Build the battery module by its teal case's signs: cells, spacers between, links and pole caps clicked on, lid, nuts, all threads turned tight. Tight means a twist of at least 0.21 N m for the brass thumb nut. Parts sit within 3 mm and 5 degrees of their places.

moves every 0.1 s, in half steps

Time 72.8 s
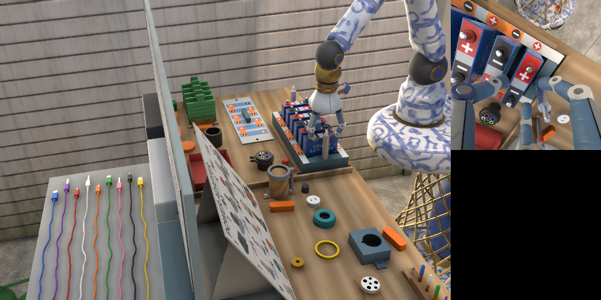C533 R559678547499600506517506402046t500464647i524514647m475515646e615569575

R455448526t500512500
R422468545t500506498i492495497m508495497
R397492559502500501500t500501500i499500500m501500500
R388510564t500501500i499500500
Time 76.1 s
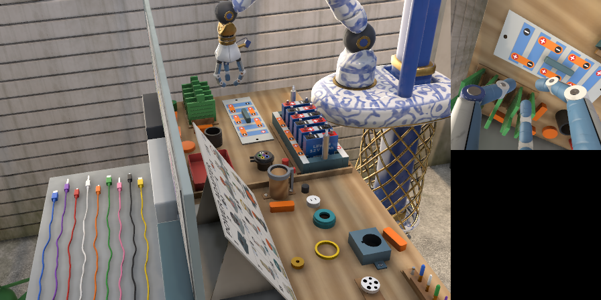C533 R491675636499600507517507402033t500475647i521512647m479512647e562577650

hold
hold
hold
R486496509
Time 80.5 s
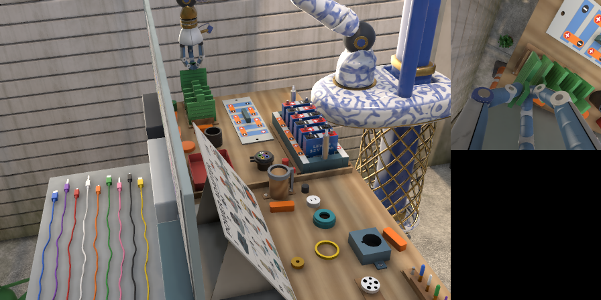C533 R458665656500600500520500402001t500487645i504505645m494505643e539599659

R514414489
R532400478
R557402464
R578416450
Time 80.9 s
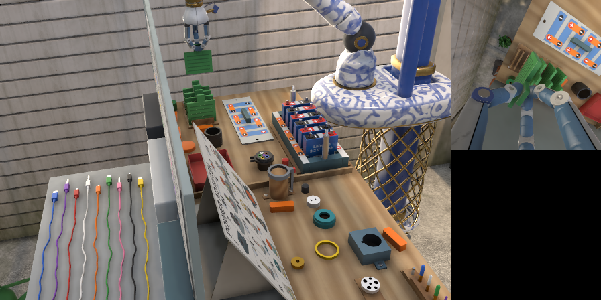C533 R467646650500600500520500402001t500487645i504505645m494505643e545590657

R594438441498498499500
R601458435
R607476434
R608486430
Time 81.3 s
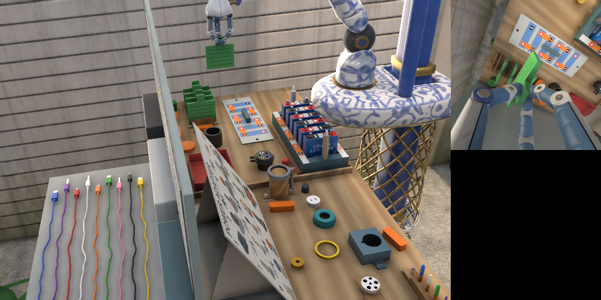C533 R488638636499600500521500402001t500487645i504505645m494505643e565575653

R611496429
R611504429
R611510429
R610512431499502497500
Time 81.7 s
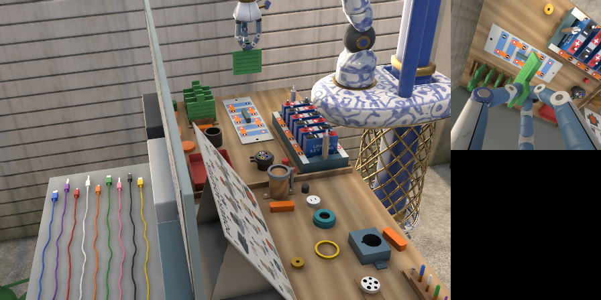C533 R511639622499600500521500402001t500487645i504505645m494505643e584567650

R610514431
R610518431
R608522430
R605528433
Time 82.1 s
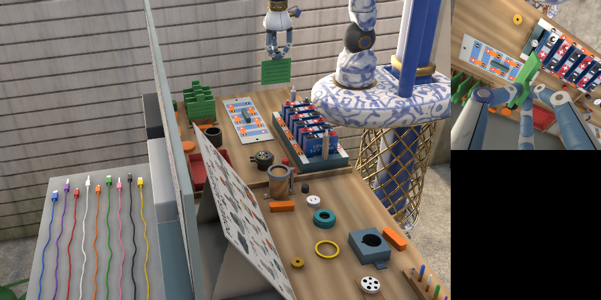C533 R534643607499600500520500402001t500487645i504505645m494505643e600564650

R598536438
R584544447
R557544464
R529538483
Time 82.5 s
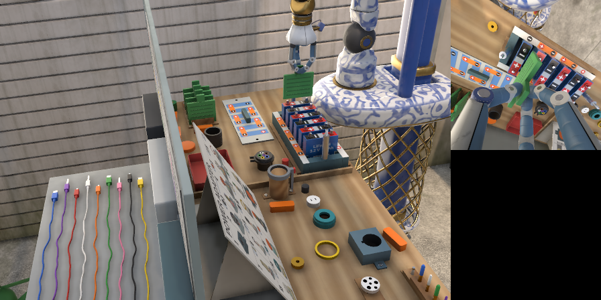C533 R549652598500600500520500402001t500487645i504505645m494505643e606564650

R510522494
hold
R500500500498500499500
hold
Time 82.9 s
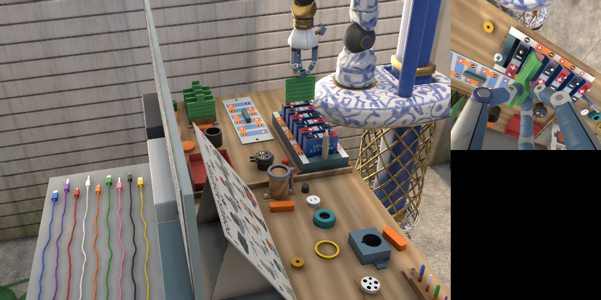C533 R550654598500600499520499402001t500487645i504505645m494505643e606564650

hold
R499514502498496499500
R498528504498494499500
R499540502
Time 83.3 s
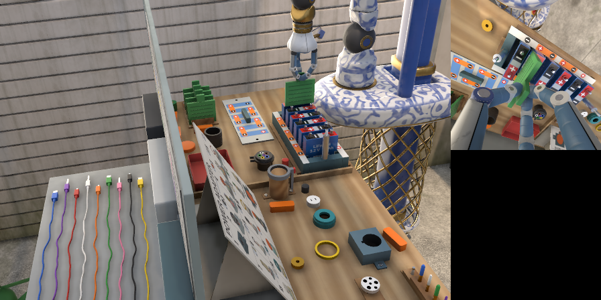C533 R549658598501600498522498403001t500487645i504505645m494505643e605564649

R502546501
R502548501
R500546500
R500540500
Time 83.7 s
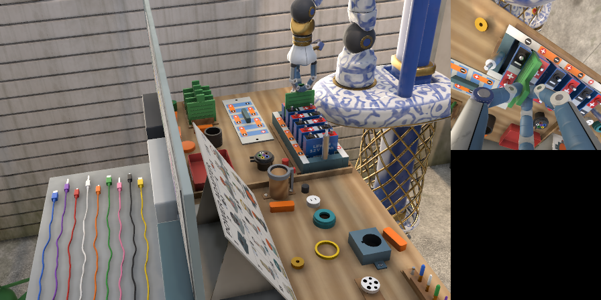C533 R550668598501600499522498403001t500487645i504505645m494505643e600564648

R500534500
R502530501
R500530500
R500530500
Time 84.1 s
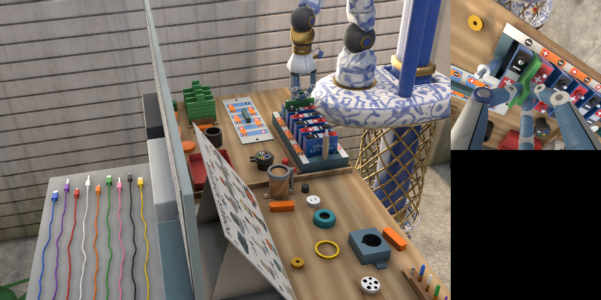C533 R550675598501600498522498403001t500487645i504505645m494505643e595565646

R500530500
R500528500
R500524500i464476456
R502514501
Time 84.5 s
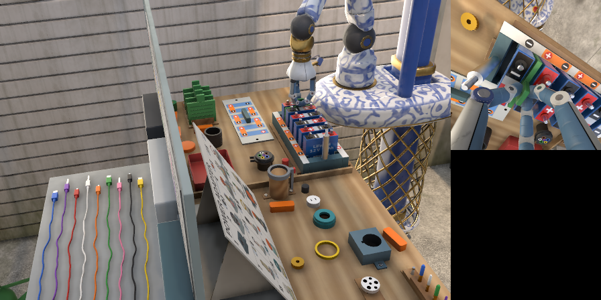C533 R550680598501600499522498403001t500487645i504505645m494505643e591566645

hold
hold
R500502500t500519489i478486481m521487483
Rt500499500i499500500m501500500
Ri501500500m499500500
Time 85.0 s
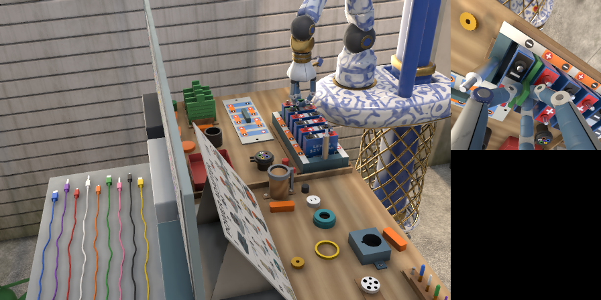C533 R550680598501600498522498403003t500487645i504506646m494506644e591566645

R500500500t500498500i501500500m499500500
R500498500t500498499i501500499m499500499
R500494500t500498499i502500499m499500499
R499480502t500494500i509504500m494503501
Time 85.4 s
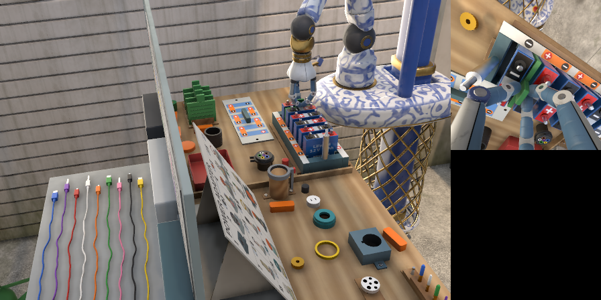C533 R550680598501600499522498403008t500483645i506507645m492507644e591566645

R496466500t500495501i509503501m495502502
R479462496500510500500t500490501i513506501m489505502
R460466490500524500500t500494501m491504502
R440478489501546498500t500497501m492503501
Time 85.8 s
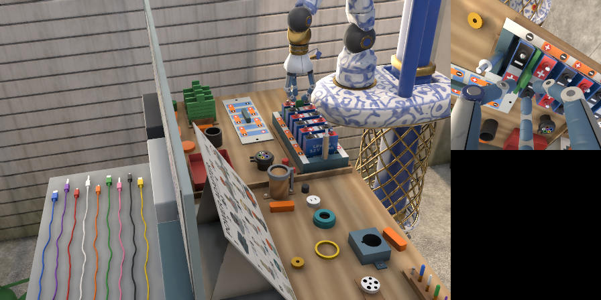C533 R546673597501600498514498401028t500474646i518511646m483511646e593565646

R430488488501564498500i504501501
R424494490501576498500
R422496493500580500500i501500500
R423496496502582501500
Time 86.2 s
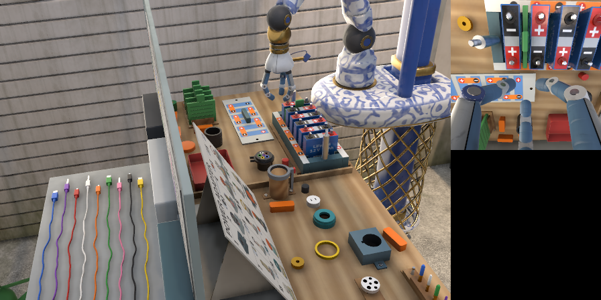C533 R530671595501600498463499407034t500475647i521512647m479512646e582568643

R423498501502582501500
R424498503502582501500
R424496508500584500500
R422496511500584500500
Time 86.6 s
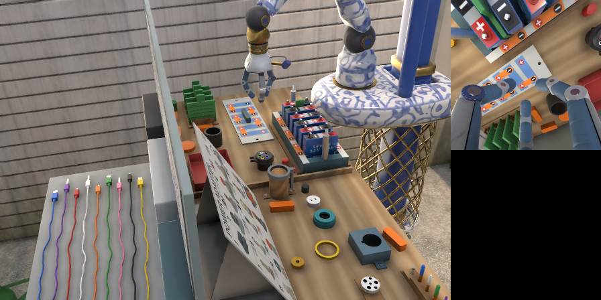C533 R514670595501600499417501445034t500475647i521513646m479512646e572573639

R425498515502582501500
R427498519502582501500
R426496520501584503500
R426496525501582503500
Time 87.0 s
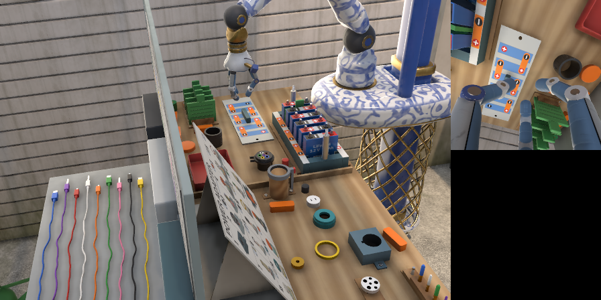C533 R498669599501600499400501502034t500475647i521513646m479512646e564578635

R429498528501582503500
R430498531499582502500
R432496535500582500500
R433496537502582501500
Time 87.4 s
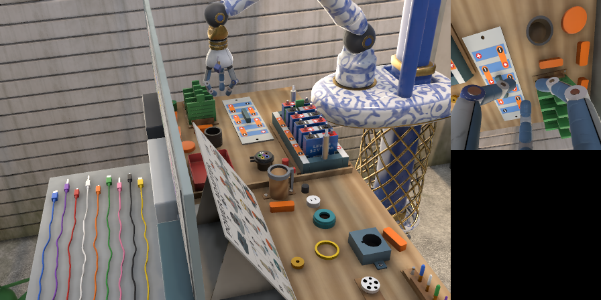C533 R483668605501600499419501559034t500475647i521513646m479512646e556585633

R434498540502582501500
R437498544501580503500
R439498545501572503500
R451498538501554503500
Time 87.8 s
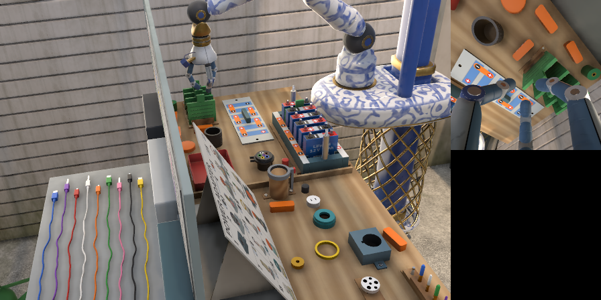C533 R469668614500600500464500593034t500475647i521513646m479512646e547593632

R465498529500536500500
R482498518500518500500
hold
hold
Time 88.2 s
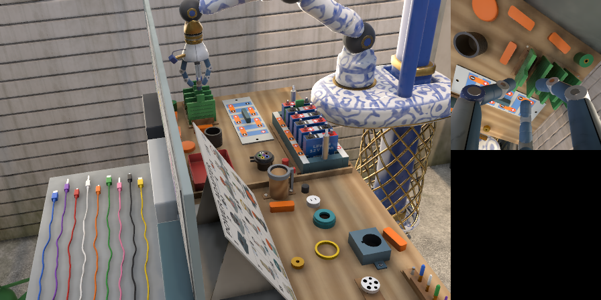C533 R465668618500600500481500598034t500475647i521513646m479512646e544597633

hold
R502512501
R504524500500498500500
R504530500
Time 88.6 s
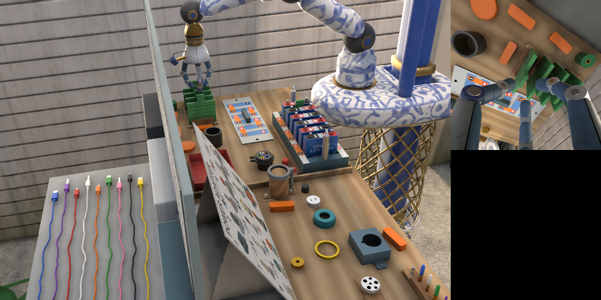C533 R465670618500600500480500598034t500475647i521513646m479512646e544597633

R504530500
R504532502
R504534502t500503500i498499500m502499500
R502530501t500505500i496498500m504498500
